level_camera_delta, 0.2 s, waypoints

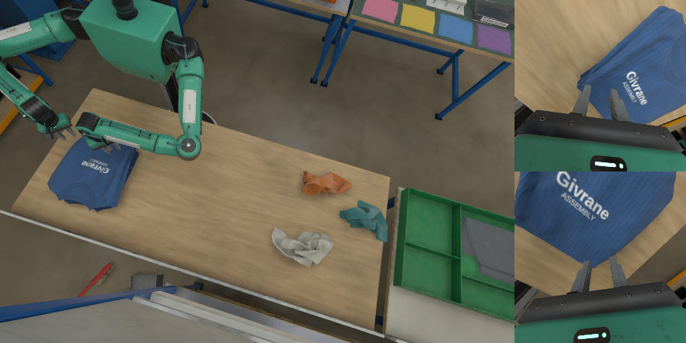R -779 1113 599, 1 100 0, -87 1 -49, 33. L -566 1107 535, 0 100 0, -87 0 -50, 33. Base. Camera 2123, 7 93 37, 100 -8 0

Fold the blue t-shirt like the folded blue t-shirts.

R481502474500528501505 L492503472500528500504 B500499500
